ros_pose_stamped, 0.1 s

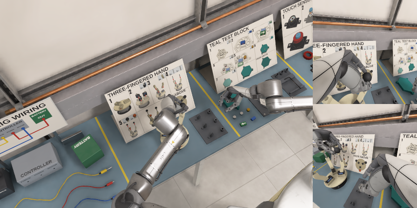R 556 -182 196, 1 64 -77, 100 -1 0, 10, tips 15 32 134, 16 69 136, 7 47 80, -11 43 71. L 660 -11 245, -9 -62 -78, -99 13 1, 17, tips 15 -26 135, 17 -72 135, 7 -47 76, -11 -45 67. Camera 131 446 1407, 44 -27 -85, -59 -81 -5
right_pose: {position: {x: 0.5558, y: -0.1818, z: 0.1963}, orientation: {x: -0.669, y: -0.661, z: -0.243, w: 0.238}}
right_gripper: {position: 0.0100}
right_thumb: {thumb_x: 0.0155, thumb_y: 0.0318, thumb_z: 0.1342}
right_index: {index_x: 0.0165, index_y: 0.0689, index_z: 0.1358}
right_middle: {middle_x: 0.0070, middle_y: 0.0471, middle_z: 0.0799}
right_ring: {ring_x: -0.0107, ring_y: 0.0431, ring_z: 0.0714}
left_pose: {position: {x: 0.6601, y: -0.0112, z: 0.2447}, orientation: {x: 0.623, y: -0.707, z: 0.216, w: 0.255}}
left_gripper: {position: 0.0167}
left_thumb: {thumb_x: 0.0145, thumb_y: -0.0264, thumb_z: 0.1346}
left_index: {index_x: 0.0168, index_y: -0.0717, index_z: 0.1353}
left_middle: {middle_x: 0.0073, middle_y: -0.0468, middle_z: 0.0758}
left_ring: {ring_x: -0.0107, ring_y: -0.0445, ring_z: 0.0674}

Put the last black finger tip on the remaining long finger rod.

right_pose: {position: {x: 0.5559, y: -0.1819, z: 0.1963}, orientation: {x: -0.669, y: -0.661, z: -0.242, w: 0.237}}
right_gripper: {position: 0.0098}
right_thumb: {thumb_x: 0.0155, thumb_y: 0.0316, thumb_z: 0.1342}
right_index: {index_x: 0.0163, index_y: 0.0687, index_z: 0.1357}
right_middle: {middle_x: 0.0068, middle_y: 0.0472, middle_z: 0.0798}
right_ring: {ring_x: -0.0106, ring_y: 0.0432, ring_z: 0.0706}
left_pose: {position: {x: 0.6612, y: -0.0075, z: 0.2495}, orientation: {x: 0.623, y: -0.707, z: 0.216, w: 0.255}}
left_gripper: {position: 0.0241}
left_thumb: {thumb_x: 0.0136, thumb_y: -0.0204, thumb_z: 0.1346}
left_index: {index_x: 0.0168, index_y: -0.0788, index_z: 0.1353}
left_middle: {middle_x: 0.0073, middle_y: -0.0468, middle_z: 0.0768}
left_ring: {ring_x: -0.0107, ring_y: -0.0440, ring_z: 0.0684}
